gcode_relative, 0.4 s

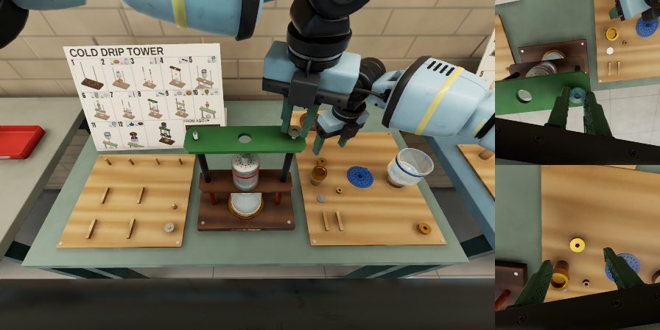R 581 -229 86, 0 1 -100, 35 -94 -1, 73. L 444 -80 302, 1 -1 -100, -33 -94 0, 21. Base. Head 0 55. Camera 179 0 569, 57 0 -82, 0 -100 0

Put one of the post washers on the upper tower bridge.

T2 G91 G1 X-0.3 Y-0.3 Z-9.2 A0.0 B0.0 C0.0 S15.7
